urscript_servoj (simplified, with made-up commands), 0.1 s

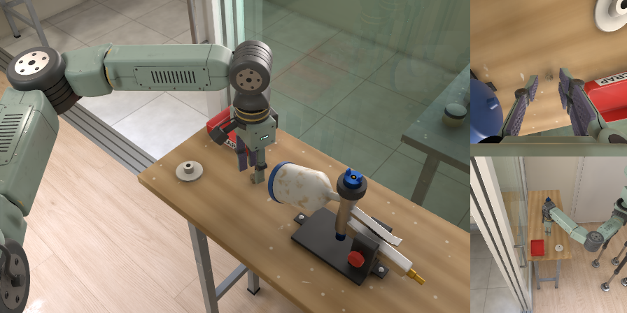R joints -41 98 85 102 82 93 144, 719 -90 47, 0 0 -100, 43 90 0, 36. Torso joints 600. Base. Camera 219 -448 714, 54 44 -72, 59 -80 -5
servoj([-0.7217, 1.7038, 1.4874, 1.7859, 1.4231, 1.6239, 2.5098])
rq_move(179)
set_torso([0.600])
set_base([0.000, 0.000, 0.0000])

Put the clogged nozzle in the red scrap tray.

servoj([-0.7222, 1.6903, 1.5046, 1.7917, 1.4403, 1.6098, 2.5078])
set_base([0.000, 0.000, -0.0001])
